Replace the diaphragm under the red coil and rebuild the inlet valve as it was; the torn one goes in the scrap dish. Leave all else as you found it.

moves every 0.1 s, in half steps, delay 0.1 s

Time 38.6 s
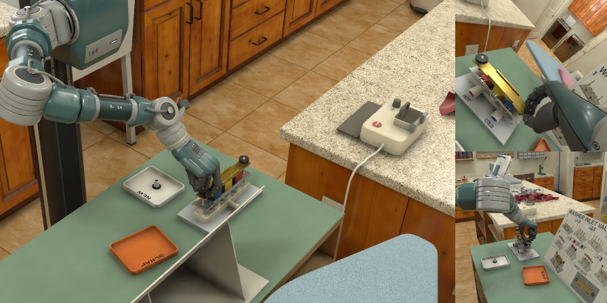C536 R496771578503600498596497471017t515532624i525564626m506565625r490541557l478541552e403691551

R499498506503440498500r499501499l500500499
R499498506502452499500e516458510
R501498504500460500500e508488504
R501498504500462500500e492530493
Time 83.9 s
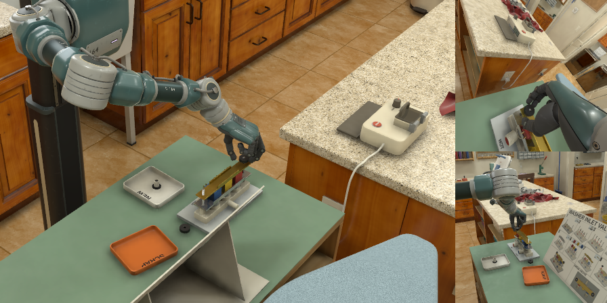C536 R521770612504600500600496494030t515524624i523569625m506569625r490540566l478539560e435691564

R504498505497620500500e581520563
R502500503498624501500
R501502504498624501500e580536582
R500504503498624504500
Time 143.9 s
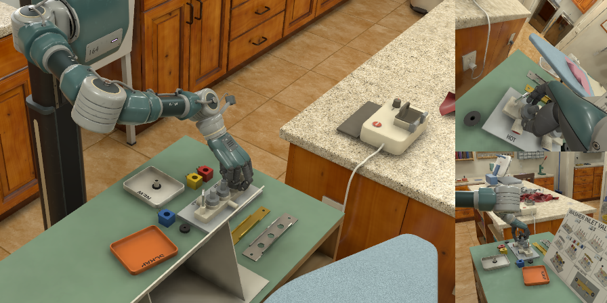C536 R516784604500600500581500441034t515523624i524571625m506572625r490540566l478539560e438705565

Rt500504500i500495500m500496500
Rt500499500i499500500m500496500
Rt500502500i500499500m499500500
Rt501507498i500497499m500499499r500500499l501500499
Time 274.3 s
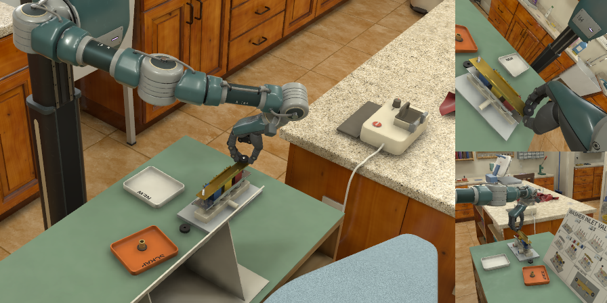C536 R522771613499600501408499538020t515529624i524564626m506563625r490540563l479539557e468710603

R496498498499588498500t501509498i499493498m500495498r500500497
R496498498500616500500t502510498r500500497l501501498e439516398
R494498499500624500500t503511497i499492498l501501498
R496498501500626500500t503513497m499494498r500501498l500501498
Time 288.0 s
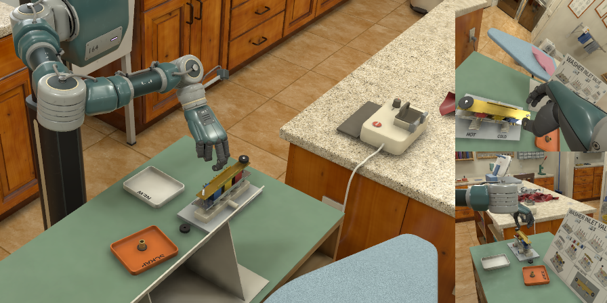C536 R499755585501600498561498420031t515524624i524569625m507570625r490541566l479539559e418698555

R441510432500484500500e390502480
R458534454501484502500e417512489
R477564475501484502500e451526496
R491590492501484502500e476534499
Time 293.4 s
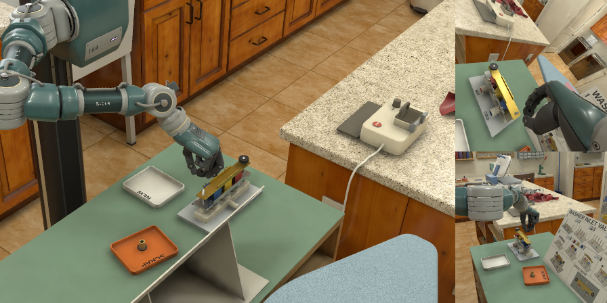C536 R496757578500600500600500493018t515529624i523562625m506563625r490542556l478541551e395694550

R497526502
R500510503
hold
hold
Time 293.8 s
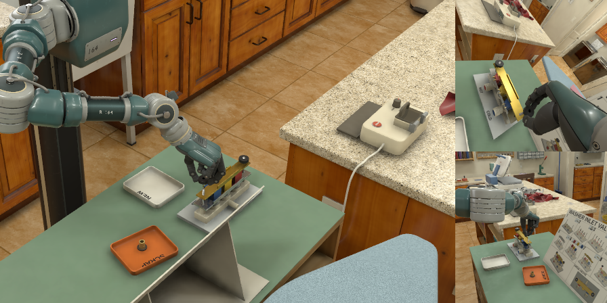C536 R497762578500600500600500498018t515529624i523562625m506563625r490543556l478542551e396696550

hold
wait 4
R498502504
R498508504
R500510503
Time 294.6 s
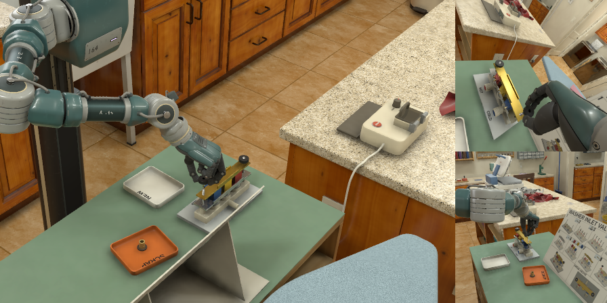C536 R497762578500600500600500498018t515529624i523562625m506563625r490543556l478542551e396696550

R500512503
R500510503
R500510503
R500510503497498500500
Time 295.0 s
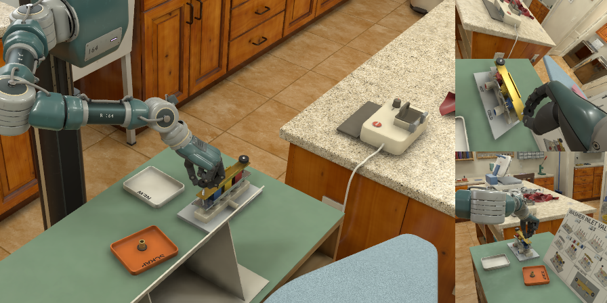C536 R497765578500600500600500498018t515529624i523562625m506563625r490543556l478542551e396697550

R498512504
R498512504500500500500
R498512504
R497514502
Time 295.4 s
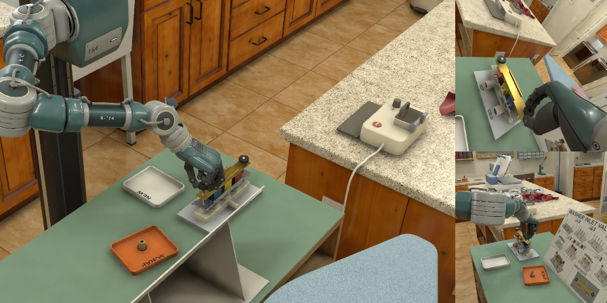C536 R497767578500600500600500498018t515529624i523562625m506563625r490543556l478542551e397698550

R500498503500500500500
hold
hold
hold
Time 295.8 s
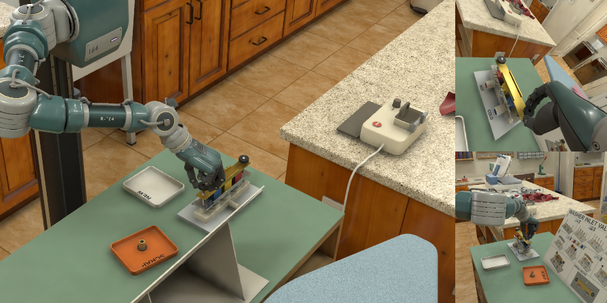C536 R497767578501600500600499498018t515529624i523562625m506563625r490543556l478542551e397699550

hold
hold
hold
R498502504
R498504504
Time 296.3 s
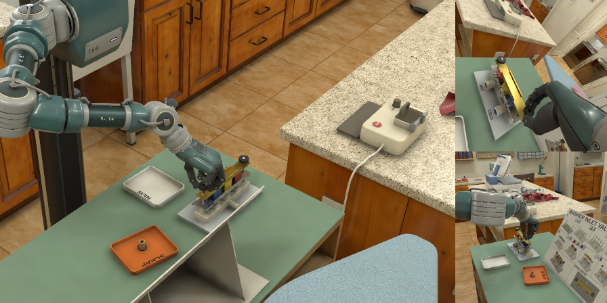C536 R497767578501600500600499498018t515529624i523562625m506563625r490543556l478542551e397699550

R498506504
R500506503
R498506504
R498506504
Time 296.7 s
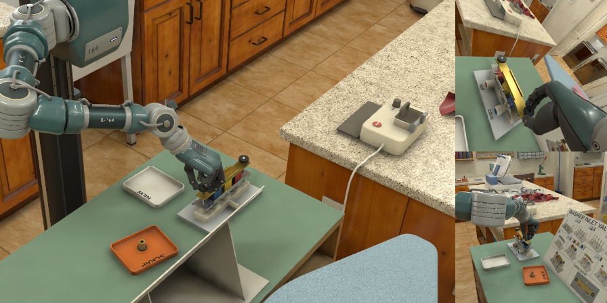C536 R497768578501600500600499498018t515529624i523562625m506563625r490543556l478542551e397699550

R498506504
R498508504
hold
R498504504
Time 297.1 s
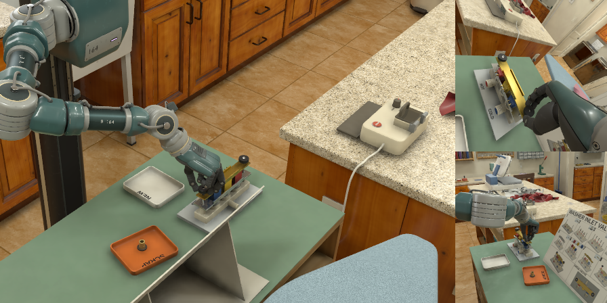C536 R497770578501600500600499498018t515530624i523562625m506563625r490543556l478542551e397700550

R498500504
R500500503
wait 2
R498500504500536503500
R500500503500574503500
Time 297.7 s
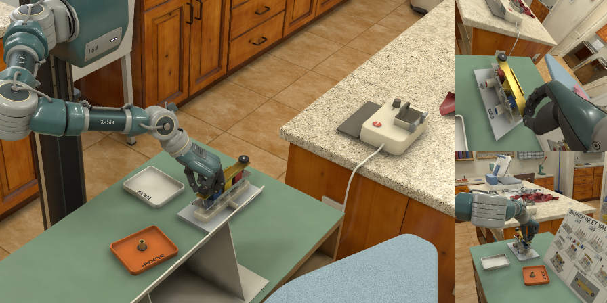C536 R497770578500600500600500496018t515530624i523562625m506563625r490543556l478542551e397700550

R500502503498596501500
R500500503498610501500
R501500502498620501500
R501502502498624501500e604528532
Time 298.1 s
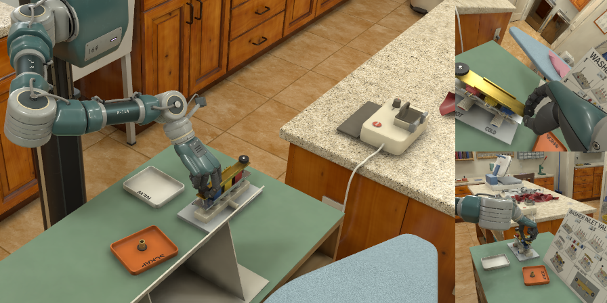C536 R497770578500600501573501432018t514530624i523562625m507563625r490543556l478542551e406705552

R501500502498626501500t501508498i500497499m500495498
R500500503498626501500t500502500i500499500m500499500e602512544
R500500503497590502500t500499500i500501500m500501500e576488534
R500498503497502502500i500502500m500502500
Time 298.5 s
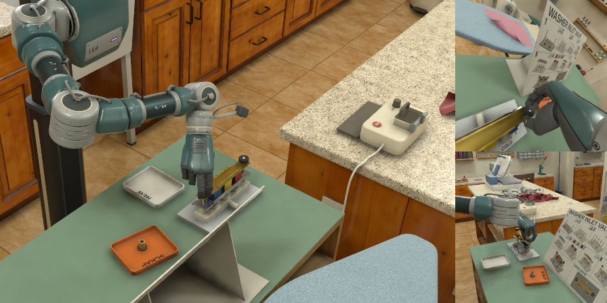C536 R497770578501600501494501400020t514528624i524562625m507564626r490543556l478542551e426710559

R498498504500424500500t501498500i500503500m500502500e450470473
R495496504502390499500t501498500i500503500m500502500
R497494502500386500500t500498500i500503500m500502500e406470462
R498496504500384500500
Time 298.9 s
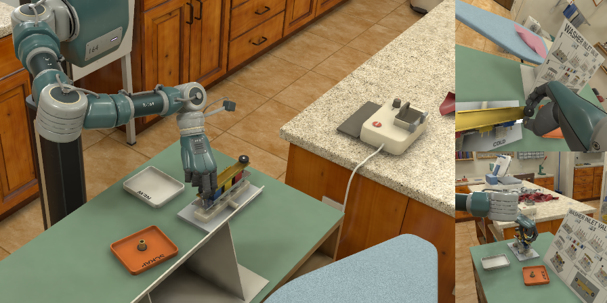C536 R497770578499600500543501410025t514526624i524566625m507567626r490543556l478542551e421704556

R501496504500388497500i500502500m500502500r500499502l500499501e403478475
R500496503500394497500r500499504l500499504
R498498504502402499500t501499500l501498506
R498498501502416499500i500501500r500499506l501500504
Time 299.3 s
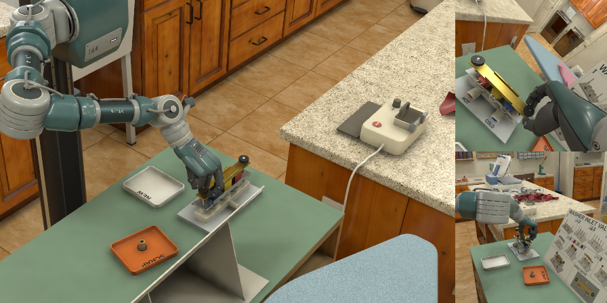C536 R497770579499600499595501467028t514526624i524568625m507569626r490542558l478541553e403700551

R502496499503428498500r500500504l500500502
R501496502502434499500r500500503l500500502
R500496500500438497500r500500502
R500498500500438497500r500500502
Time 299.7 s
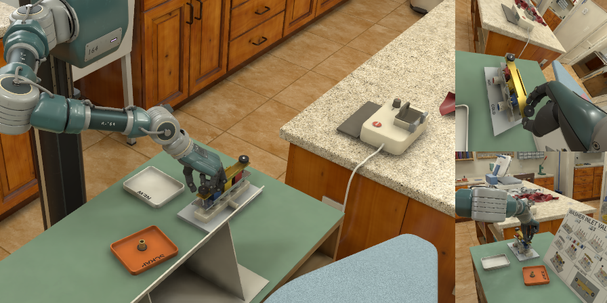C536 R497770579499600500598501519029t515525624i524569625m507569626r490541563l478540557e398697550

R500500500502436499500l501500501e516510500
R501500502500434500500r500500502l501500501
R502498503500426500500r500499501
R498500504500412500500r500499501l500499501
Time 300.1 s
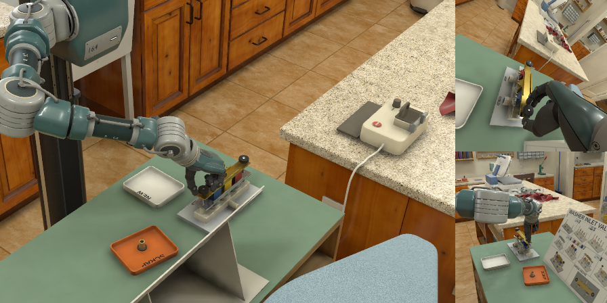C536 R497770578500600500579501561029t515525624i524569625m507569626r490541565l479540558e400698551

R500498503502400499500e571528515
R500498503502390499500
R501498502500386500500
R501500502500384500500e606508544
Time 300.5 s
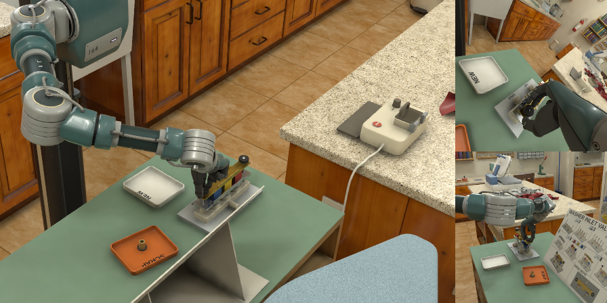C536 R497769578500600501518499598029t515525624i524569625m507569626r490540566l478539559e414705554

R500502503498384501500
R500500503497384500500
R498502501497384500500t500503501i500496501m500494500e584490551
R500502500497384500500t500508500i500496500
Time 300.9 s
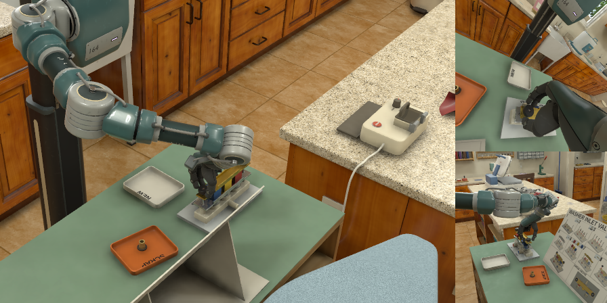C536 R497770578501600502439499579029t515525624i524569625m507569626r490540566l478539559e434706563

R500500500496406501500t500504500i500495500m500494499
R500498500497450502500t500505500i500494500m500499500
R499498498497484502500t500502499i500498499m500497499
Rt500508498i499496499m500495498r500500498l501500499
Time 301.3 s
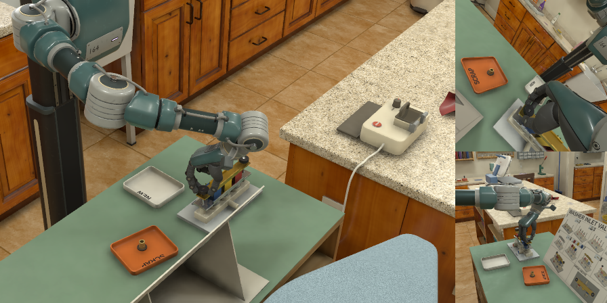C536 R497770578500600501407499538020t515529625i524564626m507565626r490540566l478539559e443704569

Rt501513496i499494498m499492497r500500497l501501497
R498500501497522500500t501514496i499494498
R497500502497570500500i499493498m500491497r500500497l501500497e474508480
R496500501499608498500r500500497l500500498
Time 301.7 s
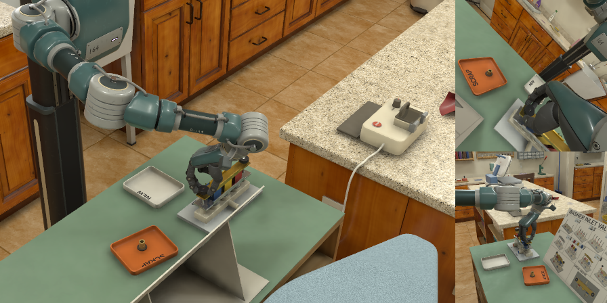C536 R497770578500600500412500547018t515530624i524563625m506564626r490540563l479540557e443704569

R496498501499622498500m500492497l500500498e423510451
R495498504500624500500t503513496r500500497l500500498
R495498504500626500500e395500448
R495500504500626500500r500501497l500501498
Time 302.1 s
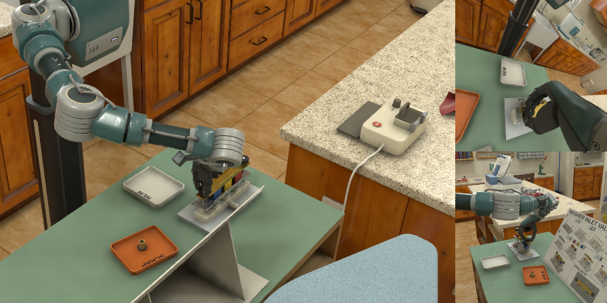C536 R497770578500600500479500598018t514530624i524562625m506564626r490540560l479540554e429706560

R495498504500626500500e391484462
R497498505500616500500
R498498504499600498500r500501498l500501498
R498498504500586497500e449462490
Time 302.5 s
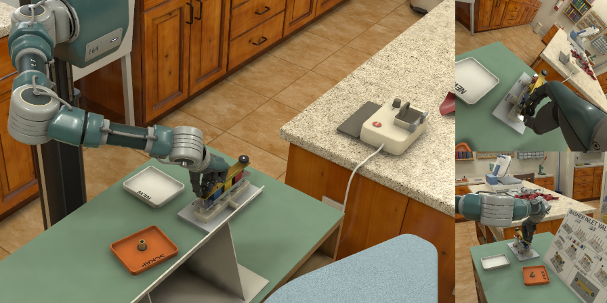C536 R497770578499600500560501580018t514530624i524563625m506564626r490541558l478541552e407703552

R497498505499576498500
R498498507499566498500r500502499
R498498507500560500500e497450502
R498498507500556500500
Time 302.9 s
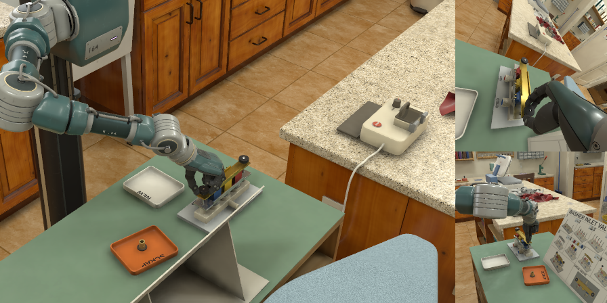C536 R497770578500600500592500538018t514531624i524563625m506564626r490542556l478541551e400695550

R498498507498554501500
R498500507498558501500
R498500507500564500500
R498498507499568498500e513522500
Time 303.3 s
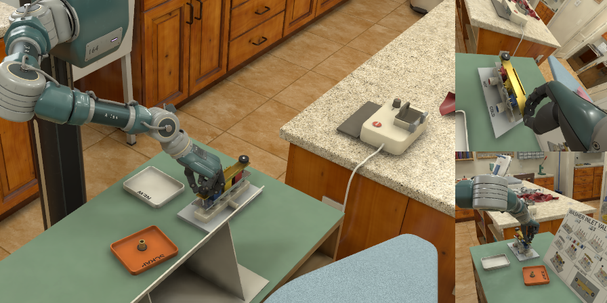C536 R497770578499600500600501498018t515531624i524563625m506564626r490543556l478541551e401689551

R499498506497574500500
R499500506498594501500e555516508
R499500506498612501500
R501500504498622501500e601518527
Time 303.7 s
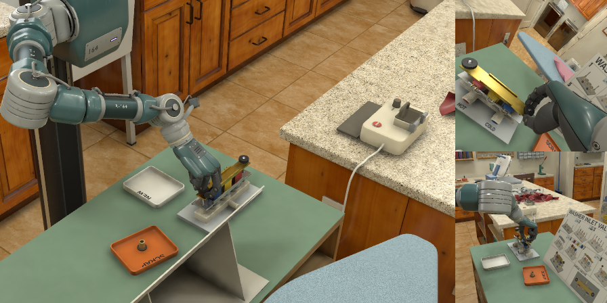C536 R497770578500600501581500441018t515531624i524564625m506564626r490543556l478541551e406693552

R501498504498624501500
R500498503497626502500e602524542
R501498502497626502500t502509498i499495499m500494498
R501498502498624504500t500503500i500499500m500499500e579524545
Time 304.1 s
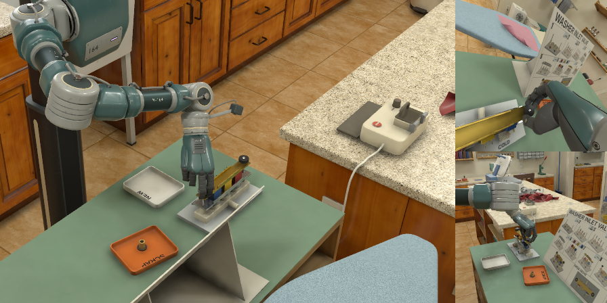C536 R497770578501600501504501400018t516530624i524563625m506563625r490543556l478541551e426698558

R500498503500602503500t500500499i500501500m500501500
R498498504498516501500t500500499i500502500m500502500
R498498504499428498500t501499500i500503500m500502500e467472478
R497496502499384498500t500498500i500503500m500502500
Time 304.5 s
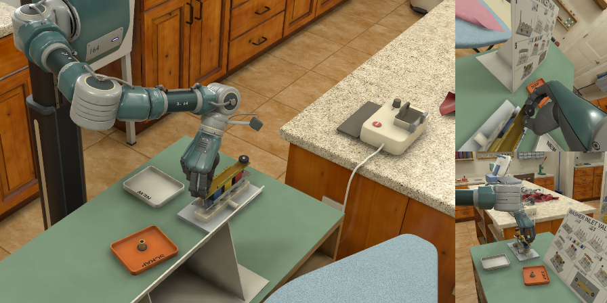C536 R497771578500600501466500406021t515528624i524565625m506565626r490543556l478541551e437702564

R498494504500376500500t500497500i500503500m500503500
R499496506500374500500e405470458
R499496506500374500500i500502500m500502500r500498504l500499503
R499496506500374497500e393480468
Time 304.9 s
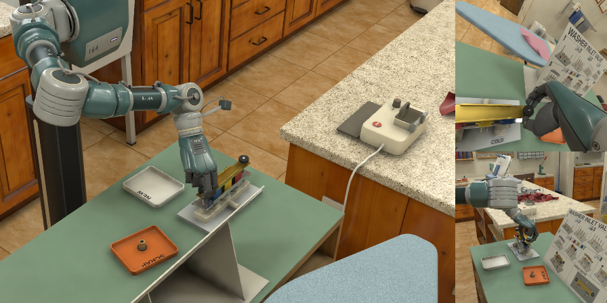C536 R497770578499600500552501414027t516526624i524568626m506568626r490543556l478541551e421695556

R498498504500380497500t500500501r500498507l501498506
R498498504500398497500l501499503
R500498503502418499500e461478495
R500498503502426499500m500500499r500500502l500500502
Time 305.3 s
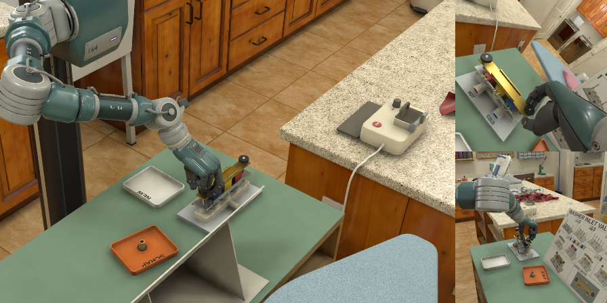C536 R496770579499600499597501477029t515525624i524569626m506569626r490541563l479539556e404691551

R500498503502434499500r500500502
R500498500500442497500t500499500
R500498500500448497500r500500502l500500502e496512498
R500498500500450500500
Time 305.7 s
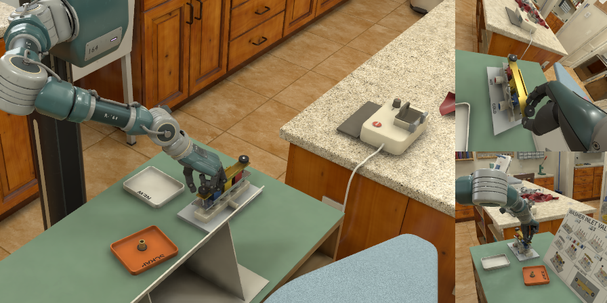C536 R496770578500600499598500522029t515525625i524569626m506569625r490541565l478539558e402686552

R498500501500448500500
R500498503500438500500
R498500504500426500500
R501498504502420499500
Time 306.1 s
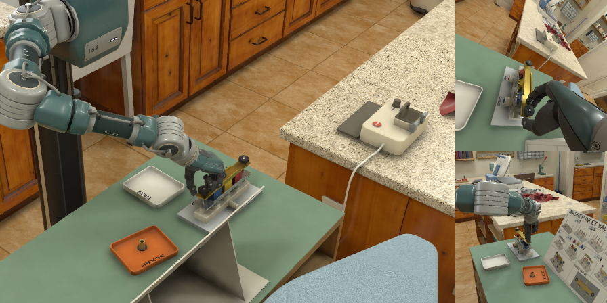C536 R496770578499600499581501559030t515524625i524569626m506569625r490541566l478539559e401693551

R500500503502406499500e556540512
R498500501500390500500
R501500502500380500500e603520533
R502502503500376500500
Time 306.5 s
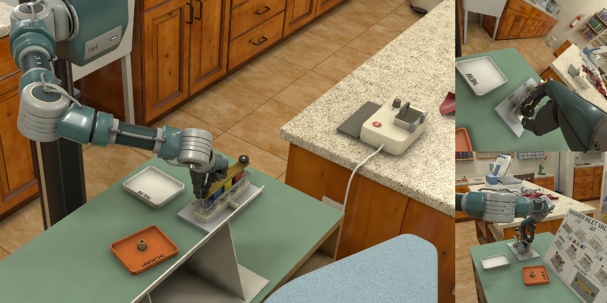C536 R496770578500600500522500598030t515524625i524569626m506569625r490541566l478539559e413702553

R501500502499374498500e612502551
R500500503497374500500t500502500i500498500
R501500502497376500500t500506500i500494500m500496501
R500502503497378502500e575488553
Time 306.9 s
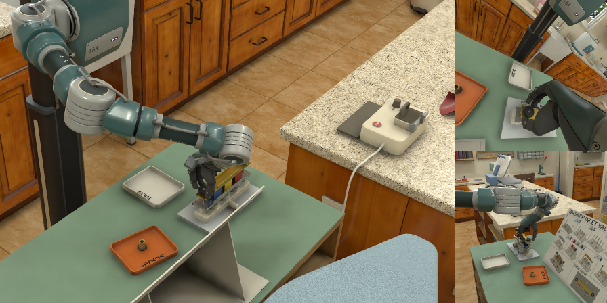C536 R497770578501600501437500578028t515525625i524568626m506569625r490541566l478539559e434703563

R500500500497410502500t500506500i500494500m500495500
R498498501496458501500t499500500i500496500m500494500
Rt499505498i499497499m500498499
Rt500511497i499495498m500497498r500500497l501500498
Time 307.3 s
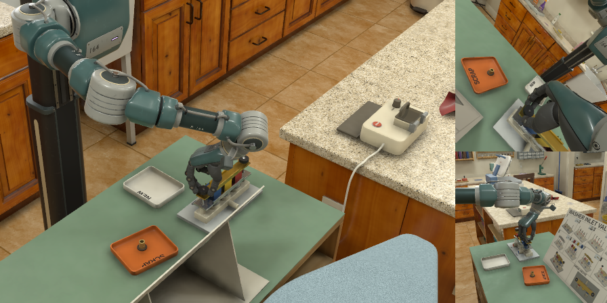C536 R497770578500600501407500537020t516527625i524563626m506563626r490541566l478539559e444702569

R500500500498500501500t501514496i499496498m500497498
Rt501512497m500497499l501501497
R498498501500514500500i499495499m500496499r500500497
R497498502499558498500l500500498
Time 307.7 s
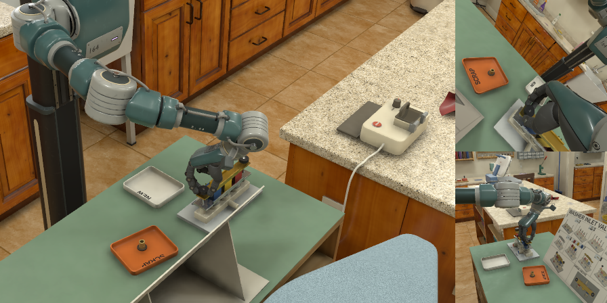C536 R497770578500600501408500538019t516530624i524563625m506564625r490541563l479540557e444702570

R497500502499602498500r500500497l500500498e454516465
R497500502500622500500
R497498502500624500500t502512497i499494498m500495498r500500497l500501498e416506449
R498498504500624500500t503514496m500494497l500501498
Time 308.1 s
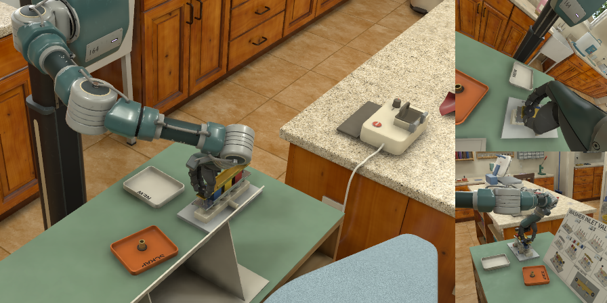C536 R497770578500600500455500589018t514530624i524562625m506564625r491541560l479540554e435704563

R498500504500626500500t504515496i499493498m500493497r499501497l500501498e392492453
R498498504500626500500l500501498
R498498504500620500500e402474470
R498498504500602497500r500501499
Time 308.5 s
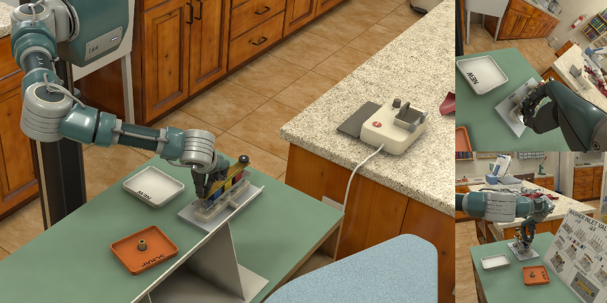C536 R497771578499600500541501591018t514530624i524562625m507564625r490541557l478542552e414702553

R498498504500586497500
R499498506499578498500e469446496
R499498506500568500500
R499498506499558498500
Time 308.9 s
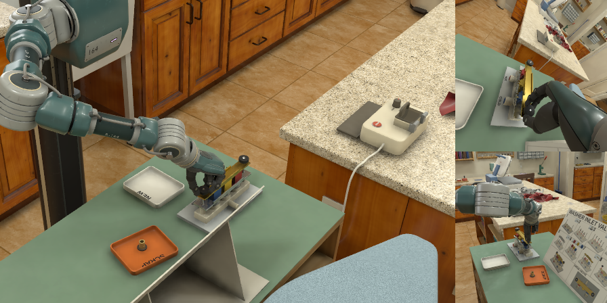C536 R497770578500600500587500550018t515531624i524562626m507564625r490542557l478542551e402694551

R499500506499552498500e501464504
R498498507500550500500
R498498507501552502500
R498500507498560501500
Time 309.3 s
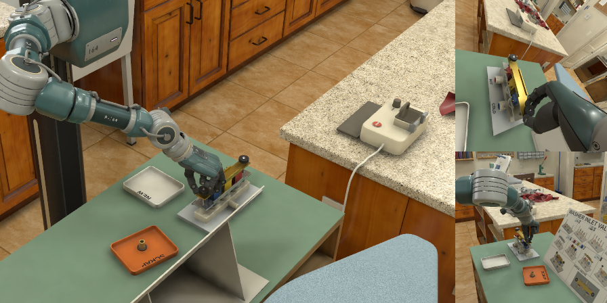C536 R497771578500600501599500514018t515531624i524562626m507564625r490542556l478542551e402686552

R499500506498566501500t504513496i498492497m499492497r500501499
R499498506497570500500
R499500506498584501500
R501500504498604501500e566526512
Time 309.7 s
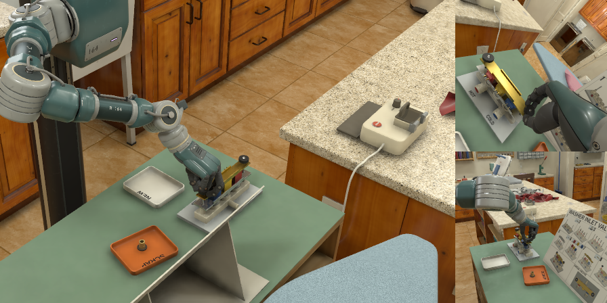C536 R497771578500600500594500467018t516531624i524563625m506564625r490543556l478542551e403690551

R501500504498618501500e591516522
R501498504498624501500
R501498502497626502500e606524541
R501498502498626504500m500494498
